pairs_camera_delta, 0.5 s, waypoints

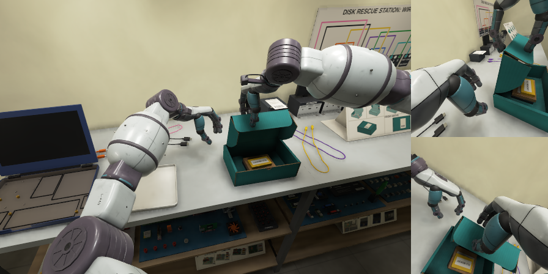R 157 -72 721, 2 81 59, -18 -58 80, 49, tips 21 23 153, 30 93 154, 6 93 154. L 31 -10 818, 44 77 46, -53 64 -56, 50, tips 21 -23 153, 30 -93 154, 6 -93 155. Base. Camera 586, -2 -81 -58

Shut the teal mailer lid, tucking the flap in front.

R: position x=+0 y=+1 z=+2 rotation rx=+0.1 ry=+0.0 rz=+0.0 grip=-1 thumb thumb_x=+1 thumb_y=+1 thumb_z=+0 index index_x=+0 index_y=+0 index_z=+0 middle middle_x=+0 middle_y=+0 middle_z=+0 | L: position x=+40 y=+11 z=+29 rotation rx=+0.0 ry=+21.0 rz=+25.0 grip=-1 thumb thumb_x=+0 thumb_y=+0 thumb_z=+0 index index_x=+0 index_y=+0 index_z=+0 | base forward=+0 left=+0 turn_left=+0.0
